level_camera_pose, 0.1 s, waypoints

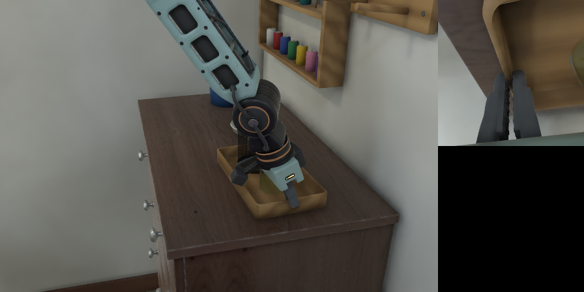R 139 474 713, 35 93 11, -30 0 95, 5. Camera 487, -1 43 90, 100 1 0
R535618428535593511470500595005

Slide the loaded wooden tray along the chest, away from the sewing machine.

R515618438534593512469499595000
